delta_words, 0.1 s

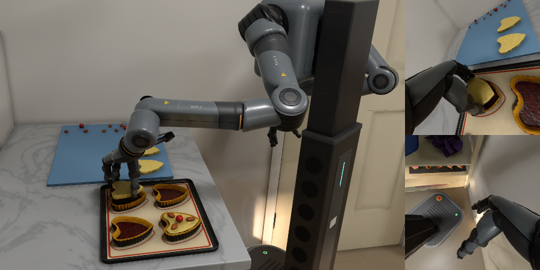R 365 650 1562, 37 84 -39, -75 52 41, 96, tips 17 -13 122, 29 106 123, 6 107 125, -18 107 121. L -191 557 976, 0 100 0, 74 0 -67, 72, tips 17 -3 124, 28 -92 125, 6 -91 124, -13 -42 60. Base. Camera 1432, 1 38 92, 100 -4 0

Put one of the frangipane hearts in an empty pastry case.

L down 11 away 1 close 15t500496500i500502500m500500500r500500500 B500500500
